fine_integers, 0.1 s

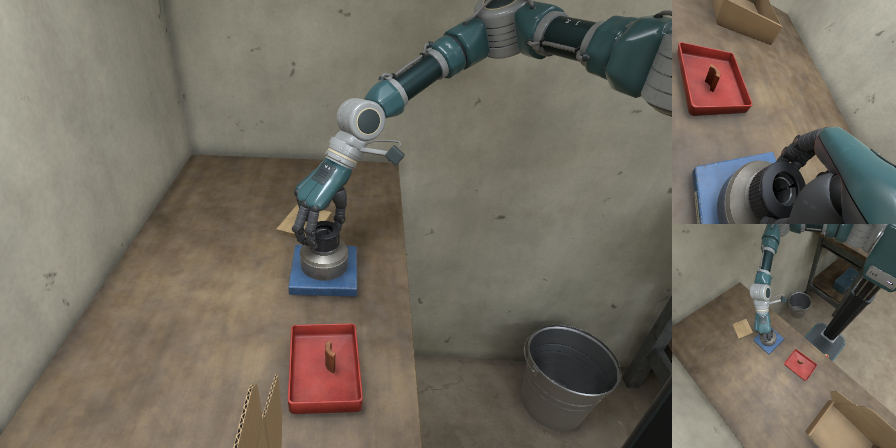R 551 -257 953, 0 0 -100, 71 70 0, 52, tips 15 13 124, 24 80 126, 6 80 125, -10 42 56, -22 42 51. Base. Camera 521 442 1486, 1 -81 -59, -100 -2 1
55138,-25720,95323,-12162,-28960,74,5160,1504,1327,12448,2366,7972,12568,579,8001,12515,-1005,4201,5624,-2172,4161,5082,0,0,0

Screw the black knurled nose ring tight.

55045,-25704,95255,-15371,-27361,63,3691,1746,3554,12123,2202,6734,12438,582,6922,12296,-1021,4237,5593,-2133,4164,5067,-19,-9,-1
